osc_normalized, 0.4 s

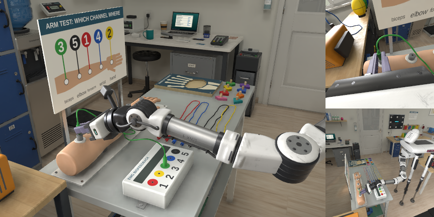R 931 434 140, 91 12 -39, 13 -99 1, 11. Base. Camera 349 920 540, 48 -77 -42, -85 -53 0

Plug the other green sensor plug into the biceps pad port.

[-0.003, 0.000, -0.064, 0.000, 0.000, 0.000, 1.00, 0.000, 0.000, 0.000]
